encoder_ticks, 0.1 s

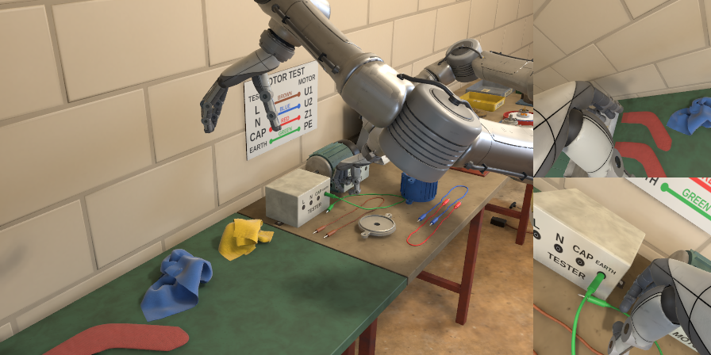R joints 82 56 -105 88 -127 36 -95, 689 -236 57, 1 11 -99, 99 -11 0, 6, tips 17 35 123, 18 66 124, 7 47 80, -11 43 71. L joints 93 89 -61 87 -100 91 -135, 611 453 512, 0 0 -100, -89 -46 0, 104, tips 9 10 133, 25 -112 135, 6 -113 135, -11 -113 131. Torso joints 815. Camera 65 1250 833, 48 -77 -41, -85 -52 -2
2979,2685,857,3048,600,2463,969,6,17,35,123,18,66,124,7,47,80,-11,43,71,3102,3066,1359,3041,905,3080,508,104,9,10,133,25,-112,135,6,-113,135,-11,-113,131,815

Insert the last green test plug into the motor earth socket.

2971,2661,839,2975,650,2392,889,6,17,34,123,18,67,124,7,47,81,-11,43,72,3103,3067,1360,3043,906,3080,509,104,9,10,133,25,-112,135,6,-113,135,-11,-113,131,815
